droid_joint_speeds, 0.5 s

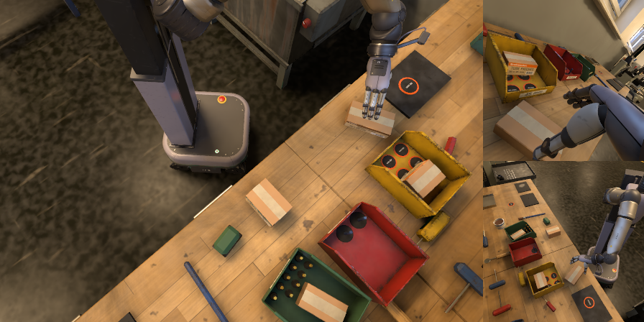R joints 128 -15 -6 85 -43 -57 149, 553 -239 96, 25 -23 -94, -29 -94 15, 81, tips 12 -10 103, 17 89 104, 3 89 106, -10 90 102. Torso joints 768. Camera 224 -648 772, -2 32 -95, 100 6 0

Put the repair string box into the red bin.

[-0.13, 0.01, -0.04, -0.09, -0.01, 0.03, 0.03, 0.00, 0.000, 0.000, 0.000, 0.000, 0.000, 0.000, 0.000, 0.000, 0.000, 0.000, 0.000, 0.000, 0.000]
